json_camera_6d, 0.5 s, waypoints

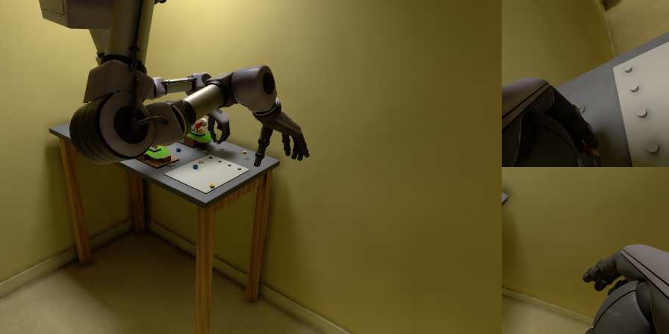R 62 -24 867, -8 90 43, 77 -21 60, 96, tips 15 -12 123, 26 105 124, 5 106 125, -16 106 122, -40 102 103. L -134 -111 1386, -8 90 43, -96 -18 20, 6, tips 16 -37 124, 21 -57 125, 5 -57 125, -12 -42 57, -27 -39 52. Base. Camera 1348, 8 -90 -43
{"right": {"position": [0.062, -0.024, 0.867], "rotation": [-0.633, -0.379, 0.675, 0.769, -0.213, 0.603], "gripper": 0.096, "thumb": [0.015, -0.012, 0.123], "index": [0.026, 0.105, 0.124], "middle": [0.005, 0.106, 0.125], "ring": [-0.016, 0.106, 0.122], "little": [-0.040, 0.102, 0.103]}, "left": {"position": [-0.134, -0.111, 1.386], "rotation": [-0.260, 0.398, -0.880, -0.962, -0.180, 0.203], "gripper": 0.006, "thumb": [0.016, -0.037, 0.124], "index": [0.021, -0.057, 0.125], "middle": [0.005, -0.057, 0.125], "ring": [-0.012, -0.042, 0.057], "little": [-0.027, -0.039, 0.052]}, "base": [0.000, 0.000, 0.000]}

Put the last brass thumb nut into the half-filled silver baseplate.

{"right": {"position": [0.062, -0.024, 0.867], "rotation": [-0.633, -0.378, 0.675, 0.769, -0.213, 0.602], "gripper": 0.096, "thumb": [0.015, -0.012, 0.123], "index": [0.026, 0.105, 0.124], "middle": [0.005, 0.106, 0.125], "ring": [-0.016, 0.106, 0.122], "little": [-0.040, 0.102, 0.103]}, "left": {"position": [-0.181, -0.167, 1.372], "rotation": [0.276, 0.432, -0.859, -0.958, 0.046, -0.285], "gripper": 0.000, "thumb": [0.017, -0.052, 0.119], "index": [0.020, -0.048, 0.122], "middle": [0.005, -0.049, 0.122], "ring": [-0.012, -0.042, 0.057], "little": [-0.028, -0.040, 0.051]}, "base": [0.000, 0.000, 0.000]}
